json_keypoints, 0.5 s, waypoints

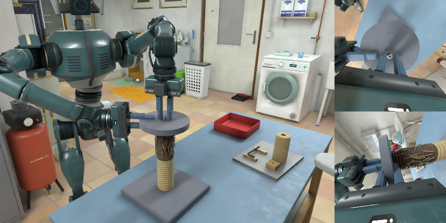R 577 63 274, 62 79 -1, -1 -1 -100, 18. L 606 101 296, -1 -1 -100, 77 63 -1, 20. Base. Camera 1227 -256 587, -80 47 -36, 51 86 -1
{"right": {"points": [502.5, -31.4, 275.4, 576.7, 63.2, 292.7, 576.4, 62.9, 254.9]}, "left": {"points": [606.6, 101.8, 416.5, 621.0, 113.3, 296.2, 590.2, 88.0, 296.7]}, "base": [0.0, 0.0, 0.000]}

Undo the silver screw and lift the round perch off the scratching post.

{"right": {"points": [502.3, -31.3, 275.4, 576.5, 63.1, 284.4, 576.3, 63.0, 264.2]}, "left": {"points": [606.5, 102.1, 417.4, 623.6, 93.5, 297.3, 587.5, 110.2, 297.5]}, "base": [-0.3, 0.2, 0.000]}
